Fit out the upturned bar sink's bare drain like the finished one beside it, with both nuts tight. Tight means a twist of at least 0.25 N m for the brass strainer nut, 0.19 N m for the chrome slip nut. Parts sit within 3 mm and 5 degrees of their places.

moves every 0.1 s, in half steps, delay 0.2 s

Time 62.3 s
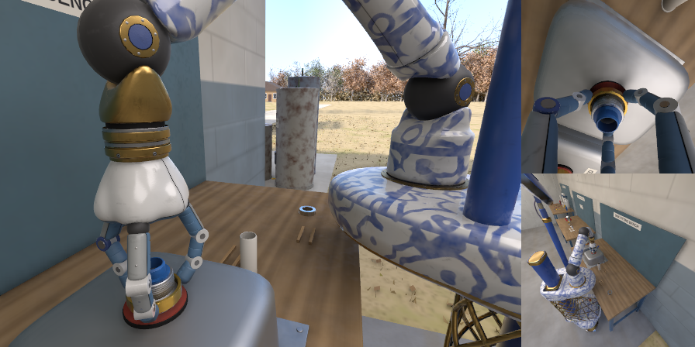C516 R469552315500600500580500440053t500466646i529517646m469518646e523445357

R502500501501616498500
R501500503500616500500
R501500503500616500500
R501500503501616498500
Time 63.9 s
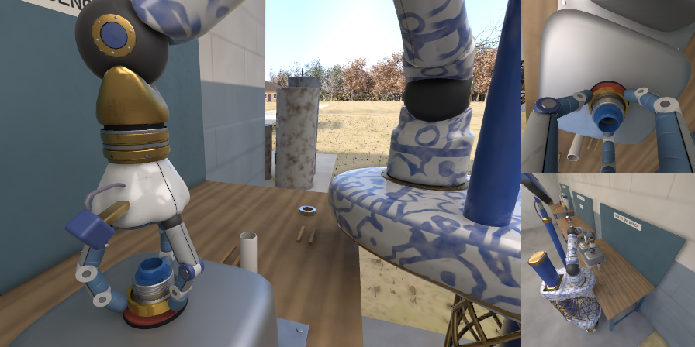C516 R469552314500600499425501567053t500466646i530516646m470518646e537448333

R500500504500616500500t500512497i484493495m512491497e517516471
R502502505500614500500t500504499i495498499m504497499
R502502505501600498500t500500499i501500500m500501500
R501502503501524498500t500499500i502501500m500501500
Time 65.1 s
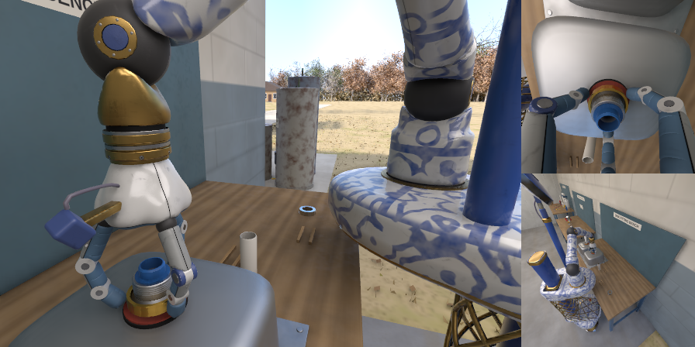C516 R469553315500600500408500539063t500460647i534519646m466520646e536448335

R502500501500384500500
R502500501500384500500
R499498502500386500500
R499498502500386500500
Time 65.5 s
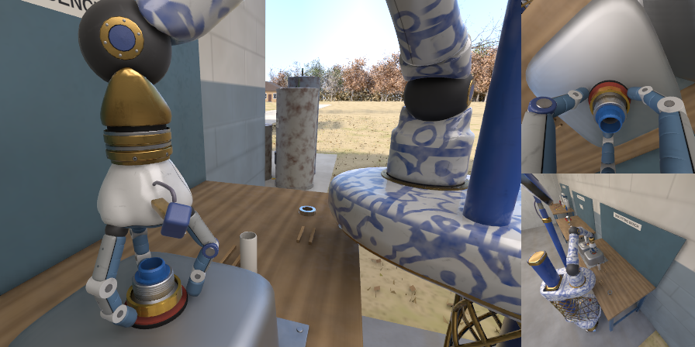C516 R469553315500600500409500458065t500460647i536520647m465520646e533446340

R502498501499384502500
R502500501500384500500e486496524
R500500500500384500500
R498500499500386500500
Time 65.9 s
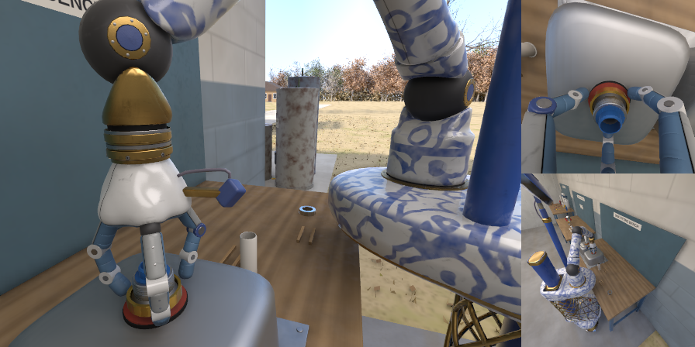C516 R469553315500600500460500408065t500460647i536520647m465520646e529444347

R499500502500386500500
R499498502500384500500
R500498500497384501500e485502526
R500500500497386501500
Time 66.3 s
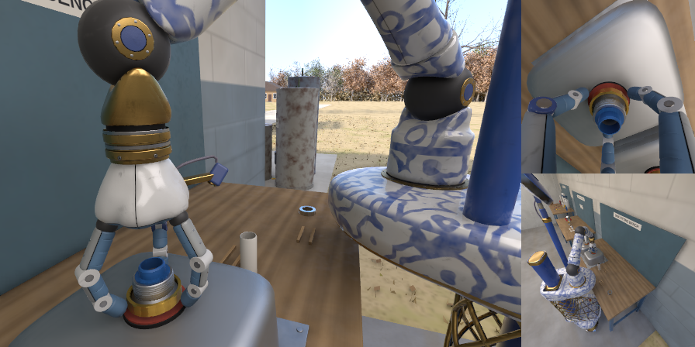C516 R469553315500600500551500414065t500460647i535520647m465520646e525445353

R500500500499386502500t500503500i497499500m502499501
R500500500502384501500t500505500i495498500m504498501
R500498500500392500500t500505500i495498500m504498500
R500498500499432502500t500505500i495497500m500500499
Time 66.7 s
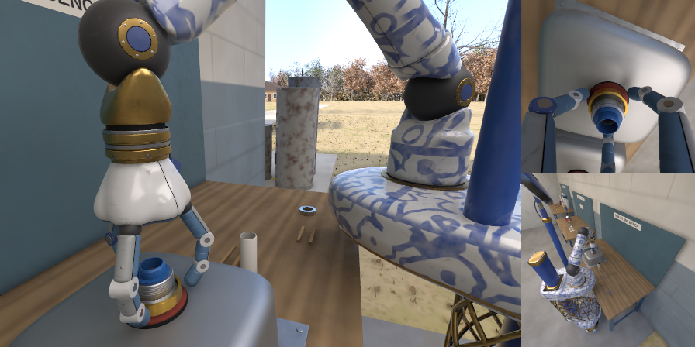C516 R469553315500600500595500469061t500462647i533519647m466519647e522446358

R500500500499474502500t500500499i495497500m499501500
Rt500499500i495497500m500501500
R500500500t500504499i496498498m504498499
R500500500500508500500t500511498i489494496m512493497
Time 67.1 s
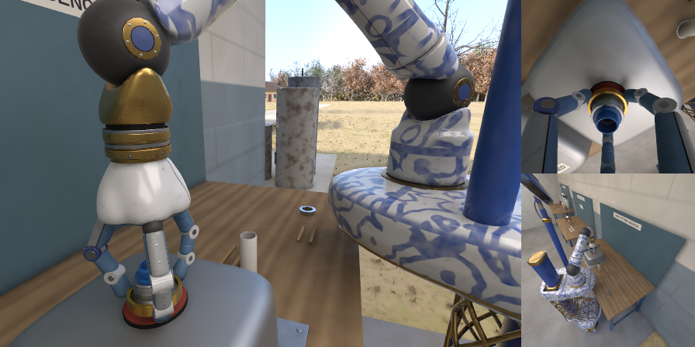C516 R469553315500600500600500500057t500464647i529517647m466520647e521446361

R500500500500546500500t500516495i482490492m519489494
R500500500501588498500t500517495i480488491m520488493
R502500501499612497500e520494470
R502500501500616500500t500515495
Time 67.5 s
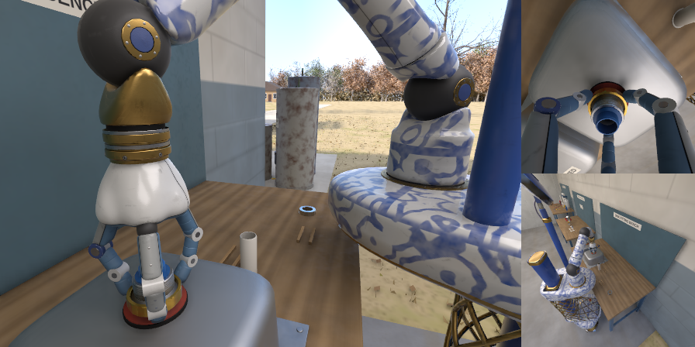C516 R469553315500600500595500469053t500467646i528516646m469519646e522446359

R502498501500616500500
R500500500501616498500i480489492
R499500502501616498500
R499500502501616498500
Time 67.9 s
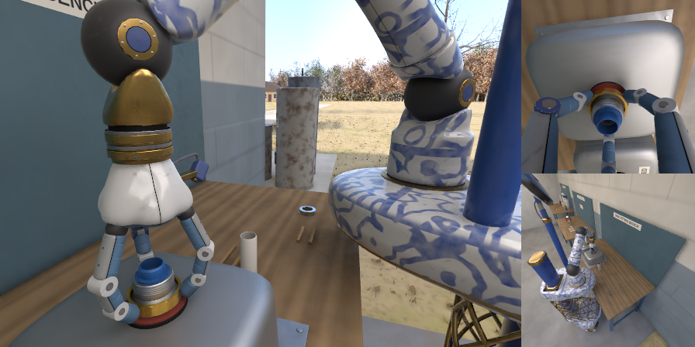C516 R469553315500600500530500405052t500467646i528516646m469520646e526445352

R499500502500616500500
R499500502500616500500e518500469
R499500502501616498500
R499500502501616498500i480489492m518486493
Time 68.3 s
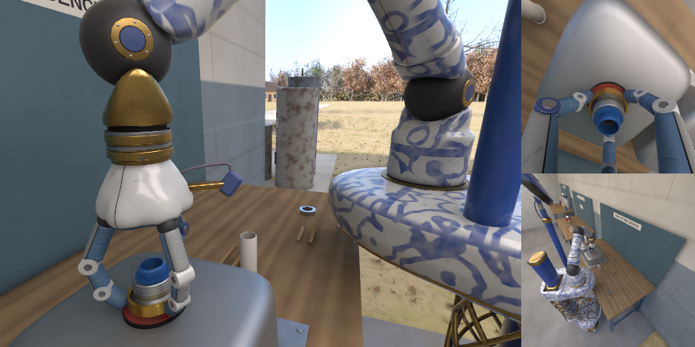C516 R470553315500600500459500409052t500467646i529517647m469520646e530445346

R498500504500614500500
R500500504500614500500e517506471
R500500504501616498500
R500500504501616498500
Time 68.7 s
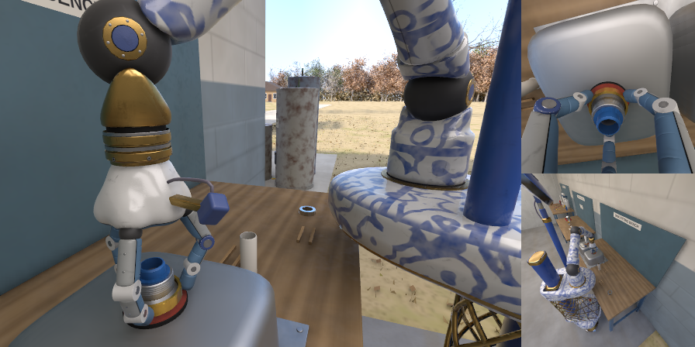C516 R469553314500600500402500479052t500467646i529516647m470520646e533446340

R499502506500616500500i479490492m516486494
R499502506500616500500e517512471
R499500506501616498500
R502502505501616498500i477491491
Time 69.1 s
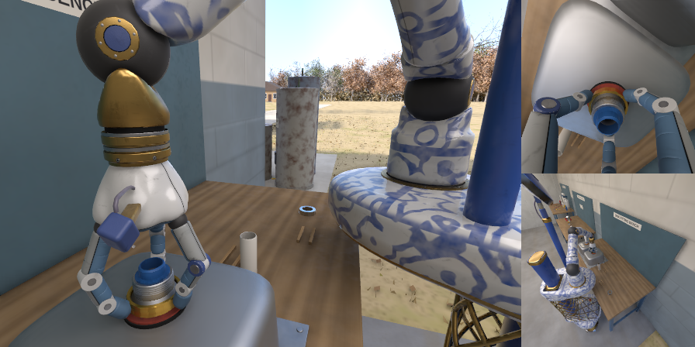C516 R469553314500600500413500550052t500466646i529516647m470519646e536448335

R502502505501616498500
R502502505501616498500t500512497i483493494m512490496e517518471
R502502505501616498500t500504499i494498499m504497499
R502502505500600500500t500500499i501500500m500501500
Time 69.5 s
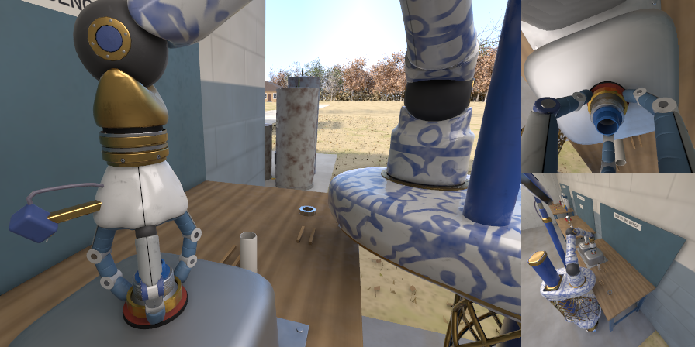C516 R469553314500600500489500599053t500465646i528516646m469518646e539451329

R503502504500522500500t500499500i502501500m500501500
R504502502500438500500t500499500m499501500
R502500501500394500500t500499500i502501500m498502500e489486521
R502498501500384500500t500498500i503502500m497502500
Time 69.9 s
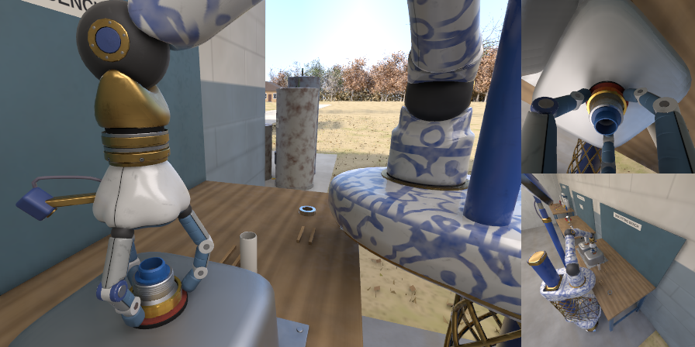C516 R469553315500600499499501600057t500462647i531517647m468519646e540452328

R503498499500384500500t500498499m499501500
R502498501499384502500
R502500501499384502500i503501500
R502500501500384500500i502501500m499500500e486490524
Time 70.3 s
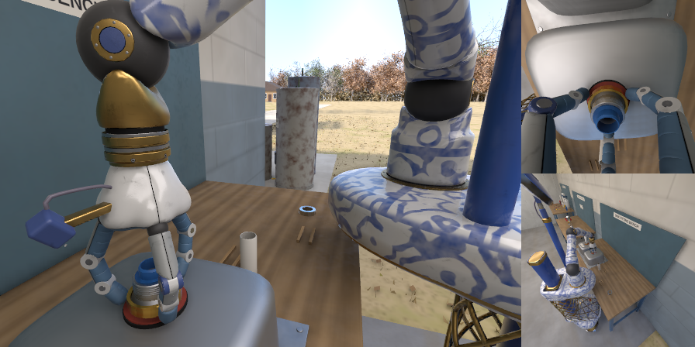C516 R469553315500600500418500558063t500460646i534519647m466521646e537449333

R500500500500384500500t500500501i501501500
R500498500500386500500
R502498501499386502500i500501500
R502498501499384502500
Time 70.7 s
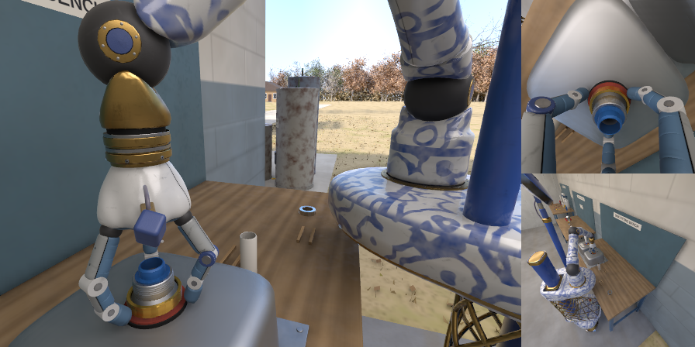C516 R469553315500600500402500478064t500460647i535520647m466521646e533446339

R500498500500384500500
R499500502500386500500e484498523
R499500502500386500500
R502500501500384500500
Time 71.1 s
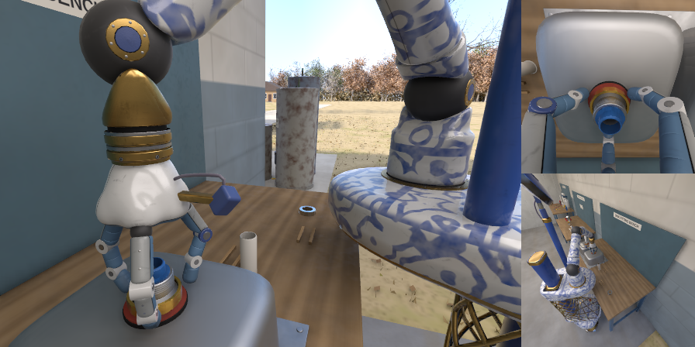C516 R469553315500600500450500413064t500460647i535520647m466521646e530445345

R499498502499384502500
R500500500499386502500
R500498500499386502500
R500500500500384500500e486504524
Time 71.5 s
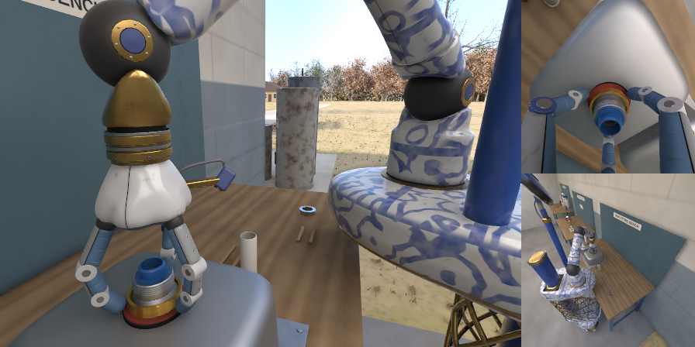C516 R469553315500600500521500402064t500460647i535520647m466521646e526445351

R499500502500384500500t500499500
R500500500500386500500t500503500i497499500m502498501
R498498499499386502500t500505500i495498500m503497501
R498498499499392502500t500505500i495497500m504497500
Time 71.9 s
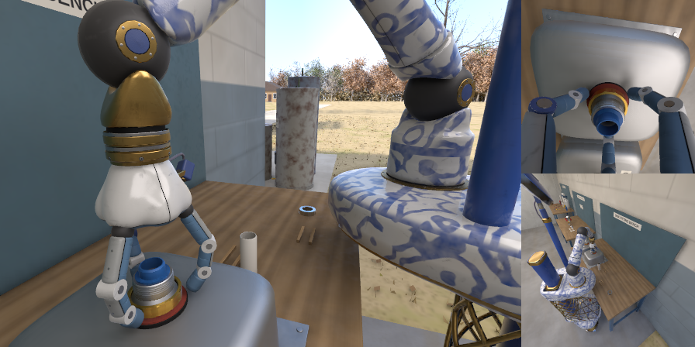C516 R469553315500600500587500450064t500460647i535520647m466521646e523446357

R500498500499430502500t500505500i496497500m501499500
Rt500502500i496497500
R502500501500496500500t500501500i499499500m502500500
Rt500507498i493496498m510495498
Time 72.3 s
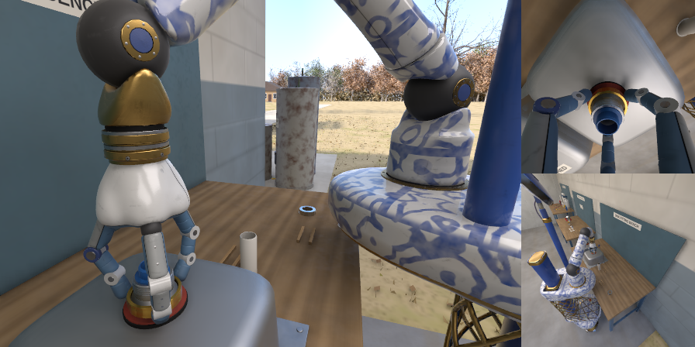C516 R469553315500600500600500500056t500465647i530517647m467519647e521447361

R500500500500508500500t500513496i486492495m517491495
R500500500500546500500t500518494i480489492m522488492
R502500501501588498500i481489492m520487492e516492472
R502500501501612498500t500516495
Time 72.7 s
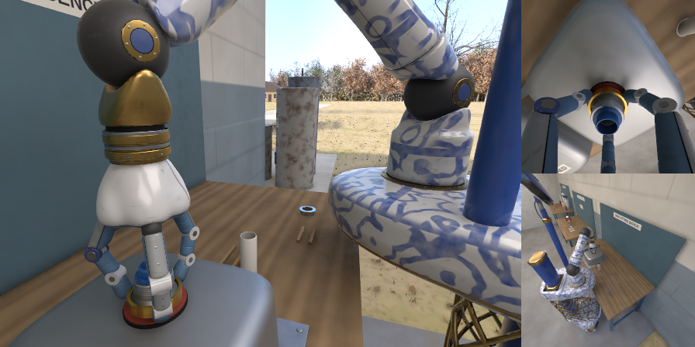C516 R469553315500600500598500478053t500466646i529516646m469519647e521446360

R502500501500616500500m519486492
R502500501500616500500
R502500501501616498500
R499500502501616498500
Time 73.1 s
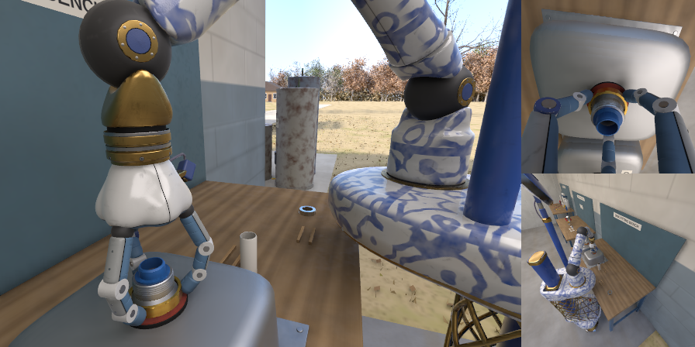C516 R469553315500600500549500413053t500466646i529516646m469519647e525445354

R499500502501616498500e518502469
R501500503500616500500
R501500503500616500500t500515495i480490492m518484492
R499500502501614498500
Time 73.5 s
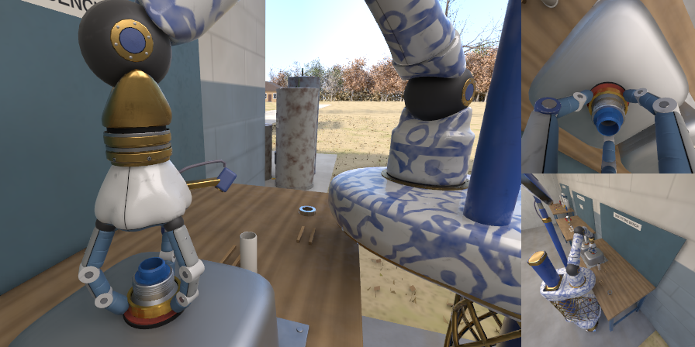C516 R469553315500600500469500405053t500467646i529517646m470520647e529445348

R499500502501614498500
R498500504500616500500e518506469
R500500504500616500500
R500500504501616498500
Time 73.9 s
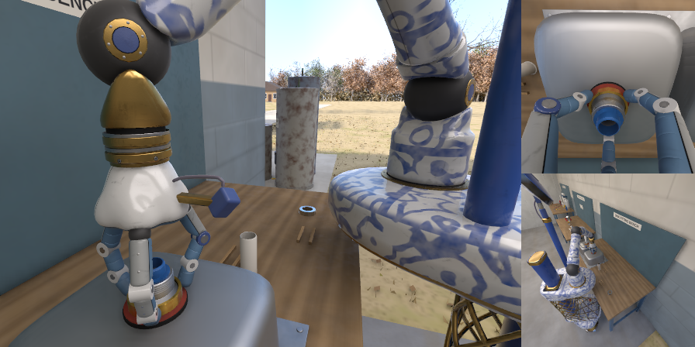C516 R469553314500600500414500450053t500467646i529517646m470519646e532446342

R500502504499616497500i479491492m517483492
R500502504500616500500
R500500504500616500500e518512469
R500502504501616498500
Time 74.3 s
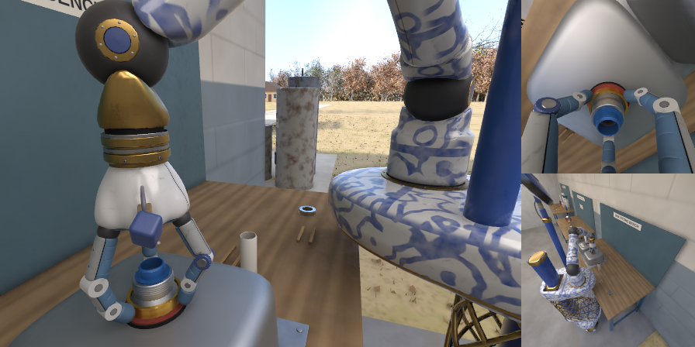C516 R469553314500600500405500531053t500466646i529516646m470519646e535448336

R501502507501616498500m516484493
R502502505501616498500
R502502505501616498500t500512497i484494495m513489496
R502502505501614498500t500504499i495498499m504496499e518520469
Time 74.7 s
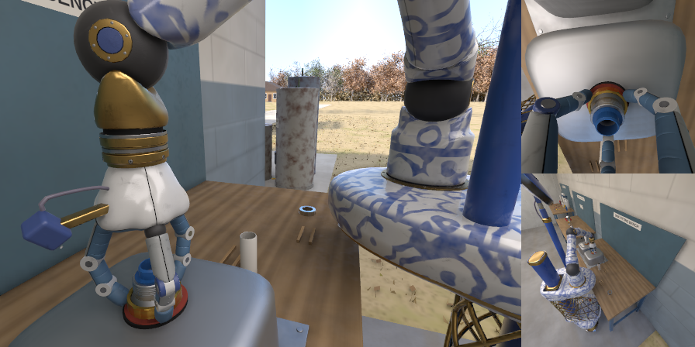C516 R469553314500600499459501591053t500465646i529516646m469517646e538451330

R502502505500600500500t500500499i501501500m500501500
R503502504502524501500t500500499i501501500m499501500
R502502501502438501500t500499500i502502500m499501500
R502500501500392500500t500499500i502501500m498501500
